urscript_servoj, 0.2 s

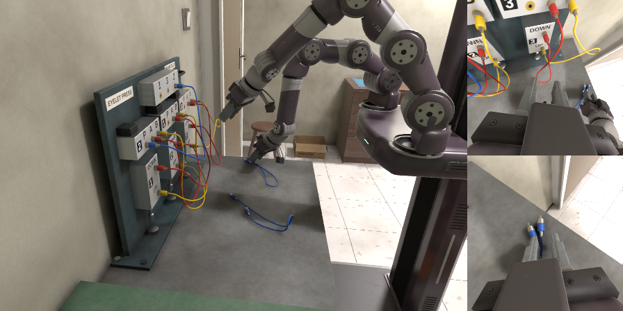R joints -17 56 17 101 67 -37 -9, 505 -182 31, 46 -44 -77, -69 -73 0, 24. L joints -13 31 2 103 55 10 -66, 591 36 277, 57 -28 -77, -45 -89 -1, 29. Torso joints 684. Base. Camera 429 1015 592, 13 -90 -42, -99 -14 0
servoj([-0.3024, 0.9755, 0.3011, 1.7631, 1.1774, -0.6544, -0.1488]) # right
rq_move(190) # right
servoj([-0.2209, 0.5374, 0.0319, 1.7918, 0.9607, 0.1821, -1.1468]) # left
rq_move(177) # left
set_torso([0.684])
set_base([0.000, 0.000, 0.0000])

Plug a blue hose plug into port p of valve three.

servoj([-0.3024, 0.9334, 0.2600, 1.7868, 1.2525, -0.6327, -0.2426]) # right
rq_move(179) # right
servoj([-0.2209, 0.5366, 0.0316, 1.7928, 0.9601, 0.1818, -1.1461]) # left
set_base([0.000, 0.000, -0.0001])
